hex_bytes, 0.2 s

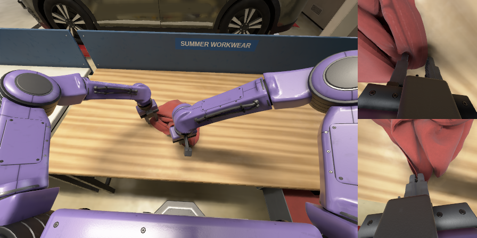R 11 569 291, -5 99 14, 95 0 33, 4. L -145 636 454, 9 100 5, -89 10 -44, 37. Base. Head 3 54. Camera 1471, 0 81 58, 100 0 0

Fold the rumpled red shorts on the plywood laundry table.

800800800800800800FC28027FF7FC800800800A3D800800800800800
